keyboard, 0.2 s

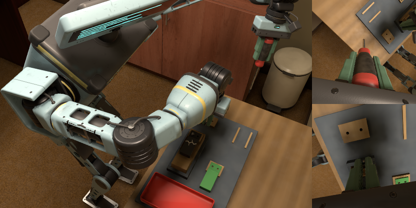R 163 887 659, 0 100 1, 88 0 -48, 7. L 335 732 801, -17 94 -30, -98 -20 -8, 29. Base. Camera 1821, 0 77 64, 100 0 0

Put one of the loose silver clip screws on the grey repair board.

R> d15 f14 w21 x7 L> x29
